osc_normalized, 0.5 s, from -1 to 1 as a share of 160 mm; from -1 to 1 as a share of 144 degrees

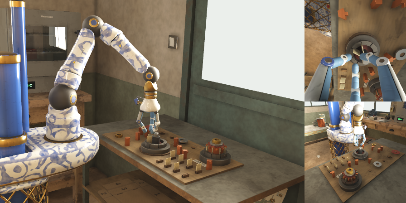R 417 -129 113, 1 -1 -100, 92 -38 2, 25, tips 0 -19 147, 19 11 147, -17 10 147. Base. Camera -487 -1284 583, 60 76 -23, 79 -61 5

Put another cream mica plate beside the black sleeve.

[0.107, -0.624, -0.125, 0.002, 0.003, 0.113, 0.66, 0.000, 0.000, 0.000, -0.006, -0.010, -0.001, 0.000, 0.000, 0.000, 0.000, 0.000, 0.000]
